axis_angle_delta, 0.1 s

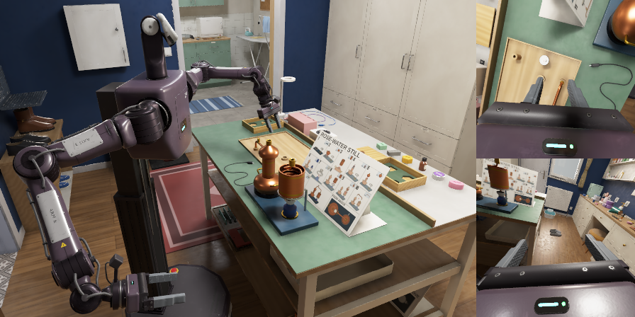R 226 -540 964, 90 40 -18, 44 -84 32, 110. L 459 459 1009, 33 -9 -94, -73 -65 -19, 45. Base. Camera 476 -1133 1634, -12 89 -45, 99 12 -3

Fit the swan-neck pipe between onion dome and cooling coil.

right position: 0.0 0.0 0.0; rotation: -0.76 -0.63 -0.15 0.1
left position: -2.5 4.1 -2.1; rotation: 0.65 0.15 -0.75 5.3
base: 0.0 0.0 0.0
